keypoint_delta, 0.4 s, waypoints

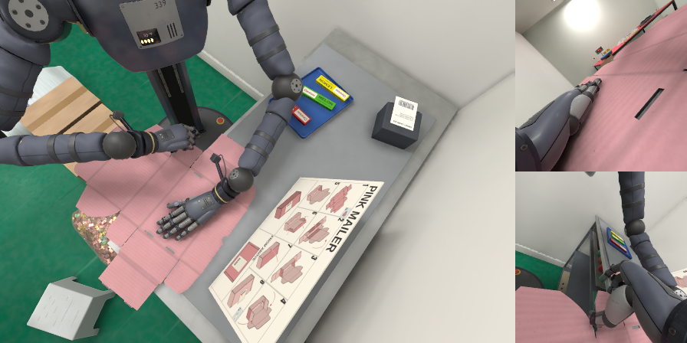R -180 746 367, 22 97 13, 82 -26 51, 45, tips 14 7 124, 14 89 124, 6 44 75, -10 41 66, -21 39 59. L -159 813 142, -37 90 -23, 76 44 48, 30, tips 56 -104 74, 27 -144 96, 5 -154 101, -18 -145 97, -40 -123 85. Camera 1617, 6 94 34, 100 -7 0

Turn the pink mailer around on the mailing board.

R434501498497500498505498503t499495499m500500499r500500500l500500500 L496503502500500500506505503t500499500i500502500m499503503r500501502l500500500
